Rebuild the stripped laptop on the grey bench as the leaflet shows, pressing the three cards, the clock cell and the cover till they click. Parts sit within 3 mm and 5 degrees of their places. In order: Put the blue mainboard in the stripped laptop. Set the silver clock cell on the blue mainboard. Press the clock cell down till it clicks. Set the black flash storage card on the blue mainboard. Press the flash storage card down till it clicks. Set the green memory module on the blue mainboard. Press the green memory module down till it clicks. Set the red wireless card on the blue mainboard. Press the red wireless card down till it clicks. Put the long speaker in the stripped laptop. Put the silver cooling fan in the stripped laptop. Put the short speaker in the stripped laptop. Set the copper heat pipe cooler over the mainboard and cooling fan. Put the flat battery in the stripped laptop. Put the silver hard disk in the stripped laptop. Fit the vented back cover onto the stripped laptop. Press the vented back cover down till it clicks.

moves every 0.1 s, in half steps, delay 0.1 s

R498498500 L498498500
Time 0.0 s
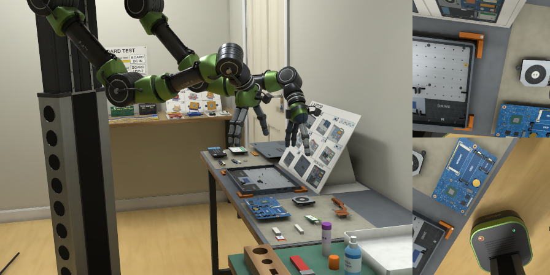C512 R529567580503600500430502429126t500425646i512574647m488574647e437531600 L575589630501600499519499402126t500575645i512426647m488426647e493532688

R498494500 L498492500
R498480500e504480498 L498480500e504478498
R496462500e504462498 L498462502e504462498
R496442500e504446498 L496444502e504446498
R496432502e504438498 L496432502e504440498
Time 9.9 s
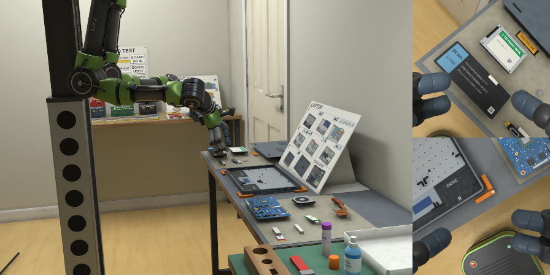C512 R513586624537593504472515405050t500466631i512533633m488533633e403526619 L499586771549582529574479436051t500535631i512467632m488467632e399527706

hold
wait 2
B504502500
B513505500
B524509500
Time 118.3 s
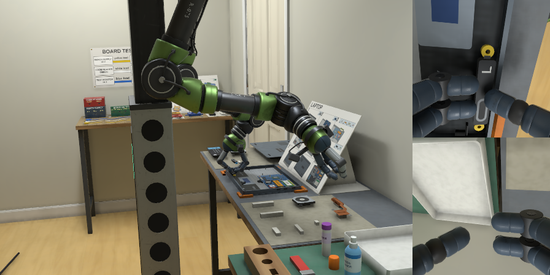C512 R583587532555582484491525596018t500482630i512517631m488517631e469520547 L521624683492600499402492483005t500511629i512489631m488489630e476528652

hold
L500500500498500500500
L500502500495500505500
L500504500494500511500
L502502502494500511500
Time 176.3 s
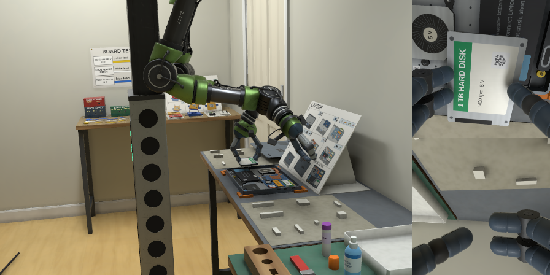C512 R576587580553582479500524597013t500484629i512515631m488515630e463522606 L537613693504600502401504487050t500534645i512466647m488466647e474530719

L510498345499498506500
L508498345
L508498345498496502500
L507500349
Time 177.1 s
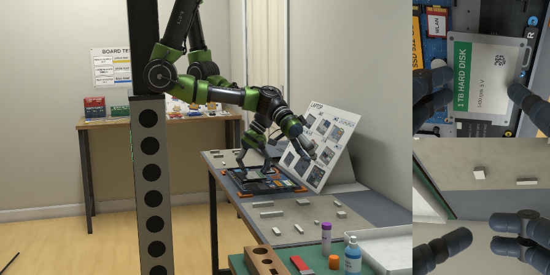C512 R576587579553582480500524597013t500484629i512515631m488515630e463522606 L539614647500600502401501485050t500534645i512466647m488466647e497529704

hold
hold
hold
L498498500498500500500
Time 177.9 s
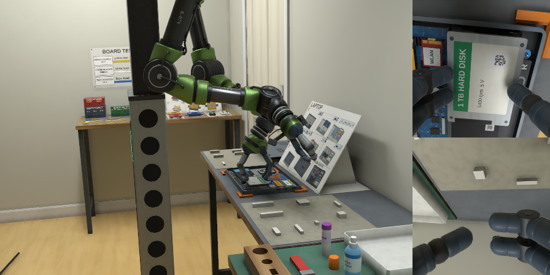C512 R576587579553582480500524597013t500484629i512515631m488515630e463522606 L539617641500600501401500484050t500534645i512466647m488466647e500528700

L500528502
L500526502
hold
hold
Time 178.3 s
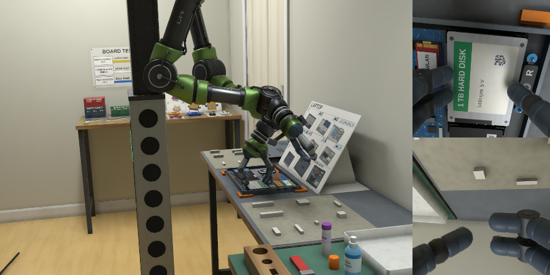C512 R576587579553582480500524597013t500484629i512515631m488515630e463522606 L539621641500600501401500484050t500534645i512466646m488466647e501527699

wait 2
L498502500
Lt500487497i500510498m500510498
Lt500496500i500503500m500503500
Lt500503500i500498500m500498500
Lt500504500
Li500497500m500497500
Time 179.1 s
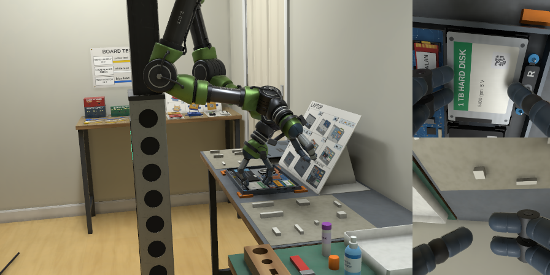C512 R576587579553582480500524597013t500484629i512515631m488515630e463522606 L539621641501600500401501484050t500534645i512466646m488466647e501527699

Lt500504501m500498500
Li500497501m500499500
hold
Lt500501500i500500501
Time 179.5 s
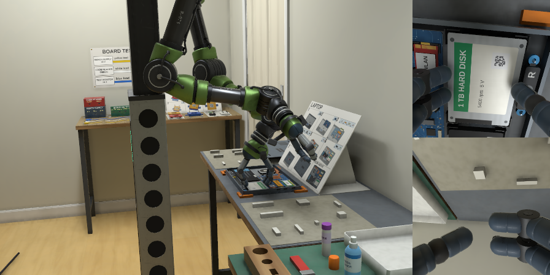C512 R576587579553582480500524597013t500484629i512515631m488515630e463522606 L539622641501600500401501484056t500537646i512464646m488464647e502527698

L498498502i500501500
L498496502
L498494502
hold
Lt500499500
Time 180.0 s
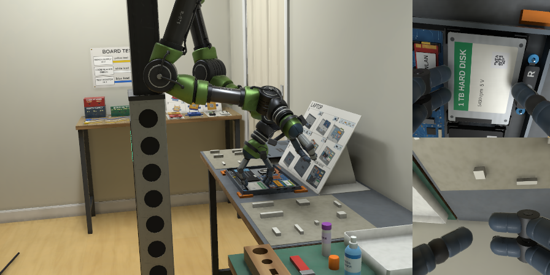C512 R576587579553582480500524597013t500484629i512515631m488515630e463522606 L539621641500600501401500484057t500538646i512464647m488464647e502527698

hold
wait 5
L499476504t500508500i500492500m500492500
L499454504t500512500i500488500m500488500
L499438504
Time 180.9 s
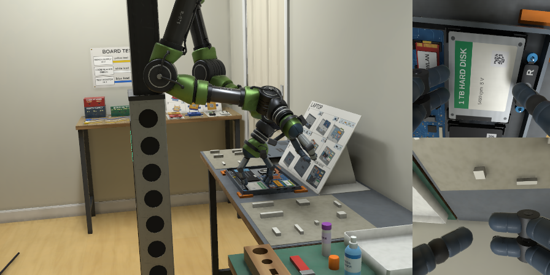C512 R576587579553582480500524597013t500484629i512515631m488515630e463522606 L539620641500600501401500484063t500541646i512460647m488460647e501528699

L498440502
L498458502
L498476502
hold
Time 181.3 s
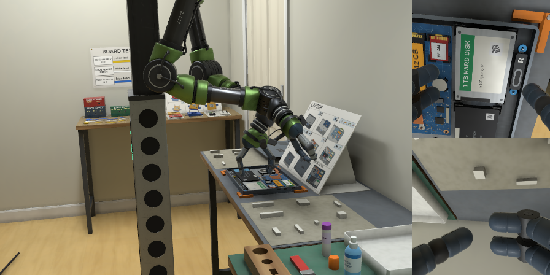C512 R576587579553582480500524597013t500484629i512515631m488515630e463522606 L539611642500600500401501484079t500549646i512452647m488453647e498529702

hold
hold
hold
B500503500
B500513500
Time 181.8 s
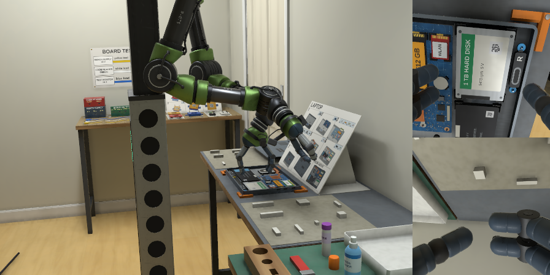C512 R576587579553582480500524597013t500484629i512515631m488515630e463522606 L539610642500600501401500484079t500549646i512452647m488453647e498529702

B500527500
B500541500
B501552500
B501560500
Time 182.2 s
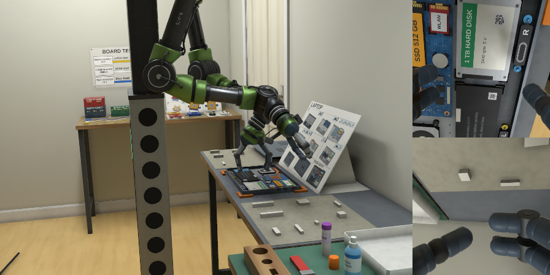C512 R574588590553582480500524597013t500484629i512515631m488515630e462522615 L537610653500600501401500484079t500549646i512452647m488453647e496529712

B501564500
B500563500
B501559500
B501551501
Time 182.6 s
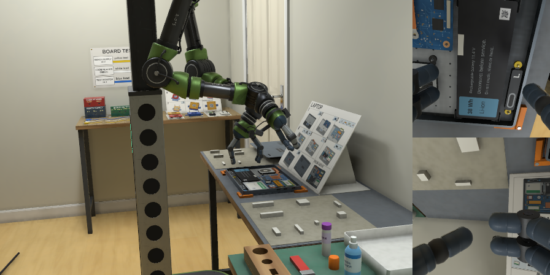C512 R570587618553582479500525597013t500484629i512515631m488515630e458522641 L533610680500600500401500484079t500549646i512452647m488453647e492529737

B501541501
B500528500
B500514500
L499500492
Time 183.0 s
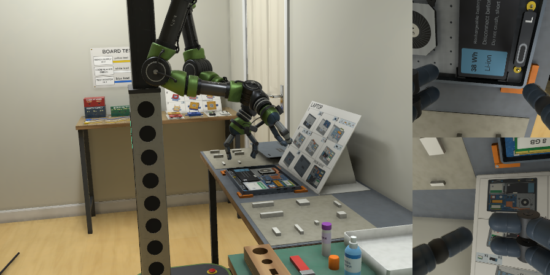C512 R568587633553582479500525597013t500484629i512515631m488515630e455522658 L531610696500600500401500484079t500549646i512452647m488453647e490529754

hold
hold
hold
hold
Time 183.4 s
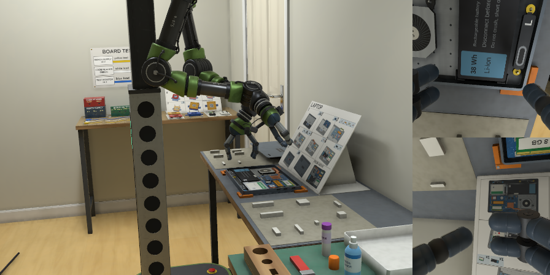C512 R568587632553582480500524597013t500484629i512515631m488515630e455522659 L531611694500600501401500484079t500549646i512452647m488453647e490529755

hold
hold
hold
hold
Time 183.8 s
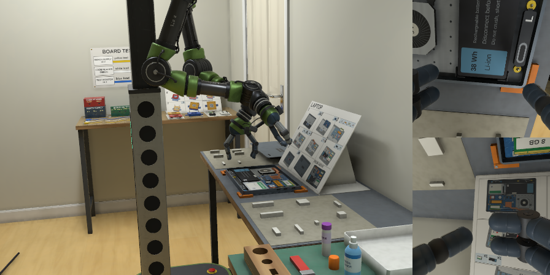C512 R568587633553582480500524597013t500484629i512515631m488515630e455522659 L531610695500600500401500484079t500549646i512452647m488453647e490529755

Rt500502502i500498501m500498501
Rt500502501i500500501m500500501
Rt500502501i500504502m500504502
Rt500502501i500504502m500504502
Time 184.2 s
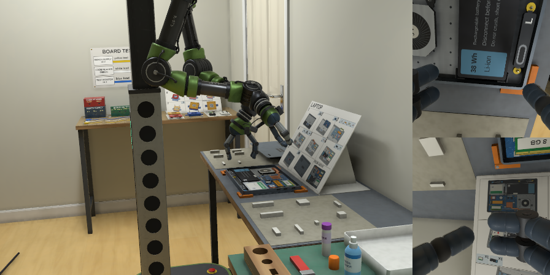C512 R568587632553582480500524597011t500486630i512514631m488514631e455522659 L531610695500600501401500484079t500549646i512452647m488453647e490529755

Rt500502501i500504502m500504502
Rt500502501i500504501m500504501
Rt500502501i500504501m500504501
Rt500502501i500504501m500504501
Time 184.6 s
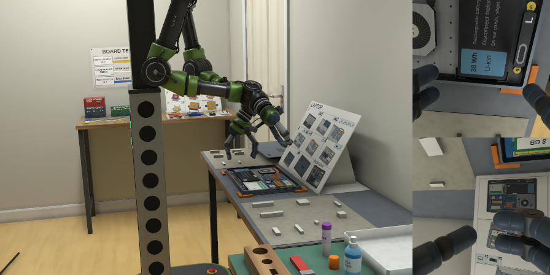C512 R568587633553582480500524597014t500488631i512519633m488519633e455522659 L531610695500600501401500484079t500549646i512452647m488453647e490529755

Rt500502501i500504501m500504501
Rt500502501i500504501m500504501
Rt500502501i500504501m500504501
Rt500502501i500504501m500504501
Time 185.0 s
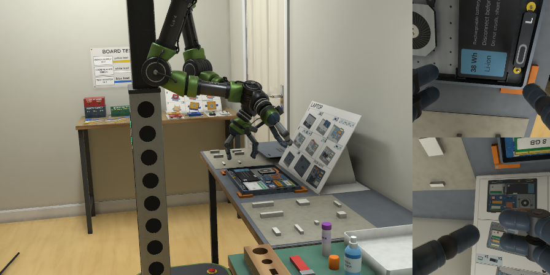C512 R568587633553582480500524597016t500490633i512524635m488524634e455522659 L531610695500600501401500484079t500549646i512452647m488453647e490529755

Rt500502501i500504501m500504501
Rt500502501i500504501m500504501
Rt500502501i500504501m500504501
Rt500502501i500503501m500503501
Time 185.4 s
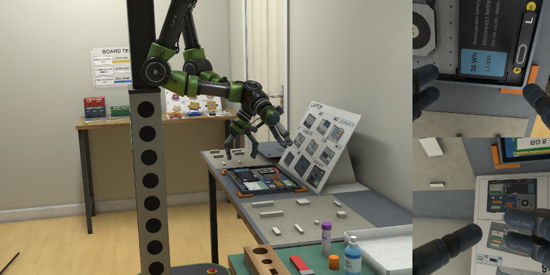C512 R568587633553582480500524597019t500492634i512528636m488528636e455522659 L531610695500600501401500484079t500549646i512452647m488453647e490529755

R498498502t500502501
R497498504t500502501i500502501m500502501
Rt500502501
Rt500502501
Rt500502501i500501501m500501501
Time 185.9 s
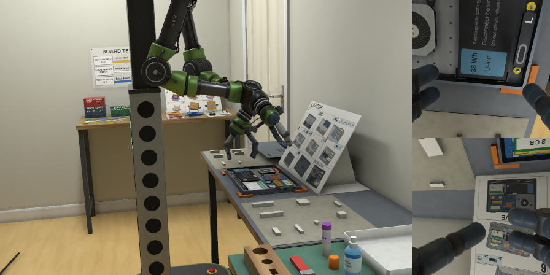C512 R568587633553582480500524597018t500496636i512532637m488531637e455522659 L531610695500600501401500484079t500549646i512452647m488453647e490529755

Rt500502501i500501501m500501501
Rt500502501i500501501m500501501
Rt500503500i500501501m500501501
Rt500518493i500506504m500506504 L501500506498498498500
Rt500518492i500506504m500506504 L504498513496496497500
R499500508502504500500t500515492i500507503m500507503 L508498522495490495500
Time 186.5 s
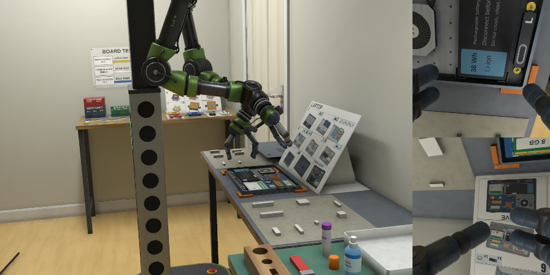C512 R568587633553582480500524597015t500502635i512535639m488534639e455522659 L531610695501600500401501484079t500549646i512452647m488453647e489529755

R496502520508512501500i500507503m500507503 L511498530493486493500
R496504534516520503500i500507503m500507503 L513498537492482488500
R495506548522530504500i500507502m500507502 L516496544490480488500
R496508556526536503500i500507502m500507502 L520496546488480486500
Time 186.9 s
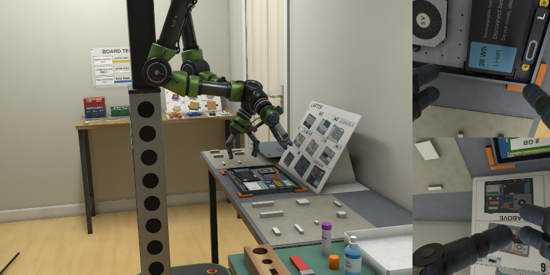C512 R567587635552583480504521598010t500517628i512544644m488544644e456522657 L533610698504600497403503477079t500549646i512452647m488453647e486530759

R495510562530540505500i500507502m500507502 L521496551486478485500
R494512564530540505500i500507502m500507502 L522498549486478485500
R494512566531540506500i500507501m500507501 L521498551486476485500
R494512566531542506500i500507501m500507501 L522498549488476486500
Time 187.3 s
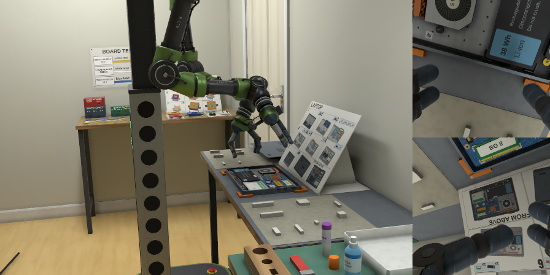C512 R567589644547587482524507597018t500517628i512553647m488553646e462525653 L537610706512599491406508466079t500549646i512452647m488452647e480531766

R494512566531542506500i500508501m500507501 L521498551489476484500
R494510564531542506500i500507500m500507500 L521498551489478484500
R494510564531542506500i500508500m500507500 L521498551489478484500
R494510564531540506500i500508499m500507500 L522498549486478485500
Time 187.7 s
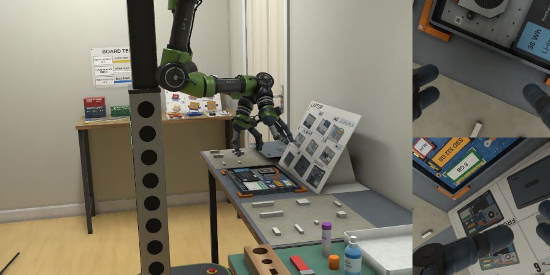C512 R566591654541590487545492589027t500517628i512562648m488561647e469527652 L540610713521597487412512454079t500549646i512452647m488452647e473531771

R492512564531540506500i500508499m500507499 L520500548486476485500
R492512564531540506500i500508498m500507499 L522498549486476485500
R492512564531542506500i500508498m500508498 L520500548488476486500
R494510564531542506500i500506498m500507498 L522498549489476484500
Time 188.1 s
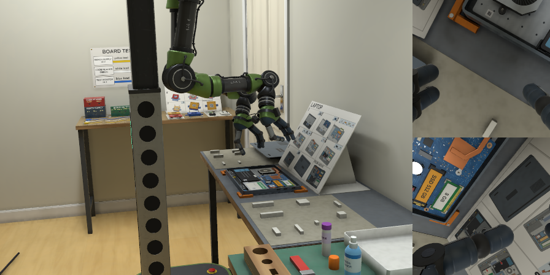C512 R565593664537593493564480574037t500517628i512572646m488570647e475528653 L544609721530594483420515442080t500549646i512452647m488452647e466530773

R495510562531542506500m500505499 L522500549489478484500
R495510562531540506500m500503499 L522500549489478484500
R493512562531540506500i500501500 L522500549488478486500
R493512562531540506500 L522500549488476486500
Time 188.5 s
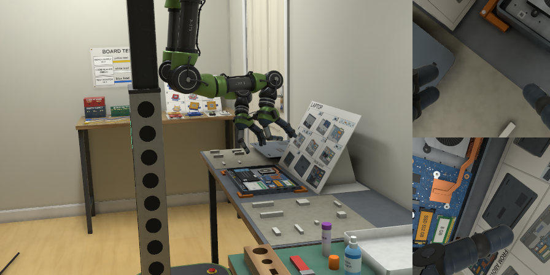C512 R565595674534594501579471554043t500517628i512578645m488578645e479529655 L548609728539590481429517432080t500549646i512452647m488452647e460529773

R493512562531542506500 L520500548486476485500
R493512562531542506500 L522500549488476486500
R493512562531542506500 L522500549488476488500
R492512564528542505500 L522500547491476494500
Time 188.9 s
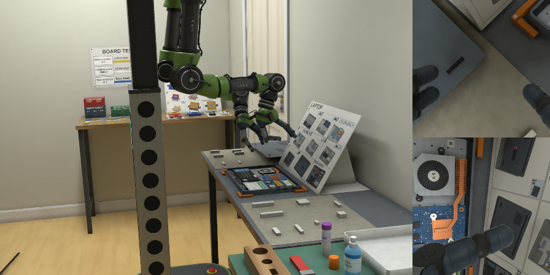C512 R564597684533594509589466530044t500517628i512579645m488578645e481530655 L552609736548585480439516422080t500549646i512452647m488452647e456529772

R494512566523544508500 L522500547491478502500
R494510556515538509500 L519500540495482507500
R495506536 L513500527497488508500
R497502518505512505500
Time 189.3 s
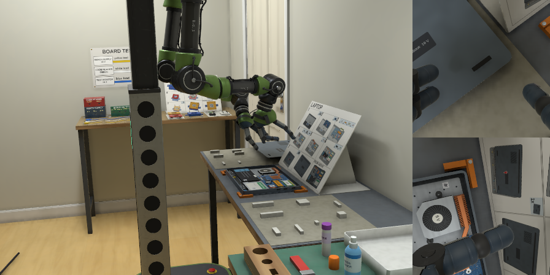C512 R563599694532594513594467504044t500517628i512578645m488578645e483530655 L556609743551584482449513415080t500549646i512452647m488452647e456529769

hold
hold
hold
hold
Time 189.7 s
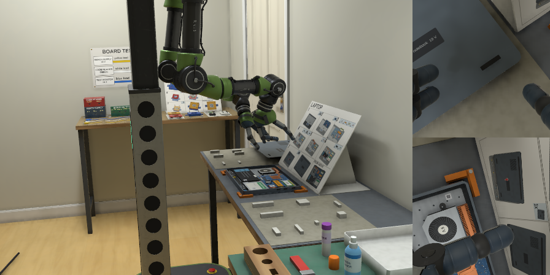C512 R563600697531594514595469498044t500517628i512578645m488578645e484530656 L557610745550585483451511413080t500549646i512452647m488452647e457529769

hold
hold
R500500498
hold
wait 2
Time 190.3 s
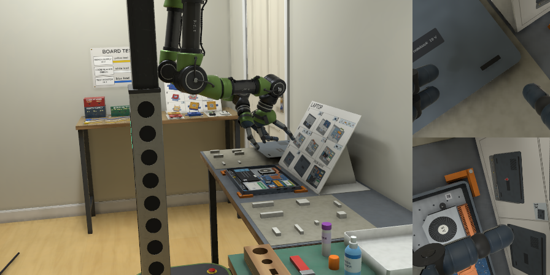C512 R563600697531594514595469498044t500517628i512578645m488578645e484530656 L557609745550585483451511413080t500549646i512452647m488452647e457529769

R496502520501514504500 L506500513499494506500
R495506540504530509500 L515500529498486512500
R493510558506542513500 L523500541497480518500
R494512566507546516500 L524500545494478519500
